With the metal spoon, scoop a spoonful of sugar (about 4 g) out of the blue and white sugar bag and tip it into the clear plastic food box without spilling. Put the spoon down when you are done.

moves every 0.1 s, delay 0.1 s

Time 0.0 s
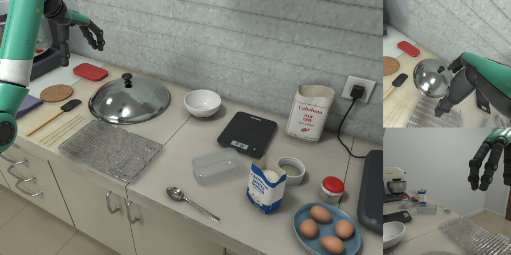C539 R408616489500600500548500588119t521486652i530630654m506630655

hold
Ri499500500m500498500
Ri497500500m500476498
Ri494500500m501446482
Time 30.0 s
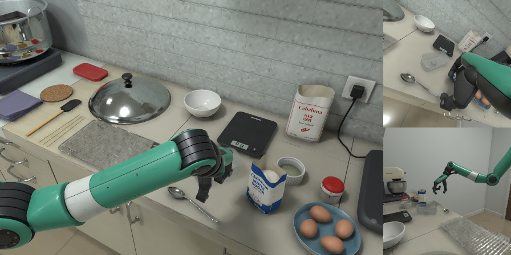C539 R514660384500600500556500583038t522518643i522598645m508554593

hold
hold
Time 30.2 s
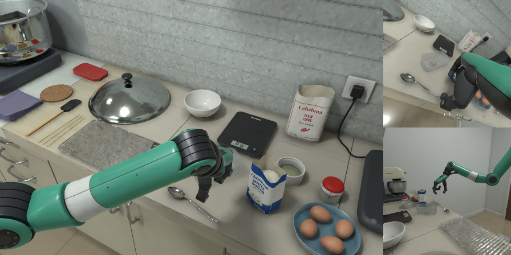C539 R514660384500600500556500583038t522518643i522598645m508554593

hold
hold
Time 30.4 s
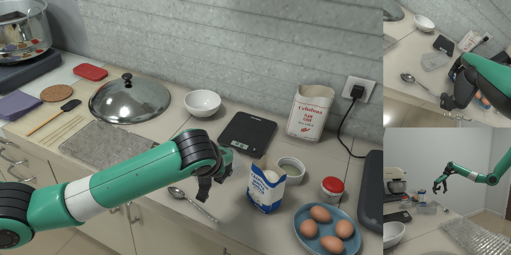C539 R514660384500600500556500583038t522518643i522598645m508554593

done
